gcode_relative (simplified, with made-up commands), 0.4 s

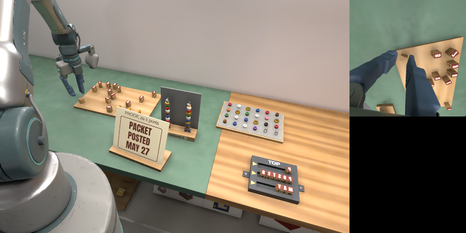R 637 119 67, -2 -1 -100, 70 -71 -1, 26. Base. Camera -249 -298 686, 76 0 -65, 2 -100 2

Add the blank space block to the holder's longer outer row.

G91 G1 X0.3 Y0.4 Z-5.7
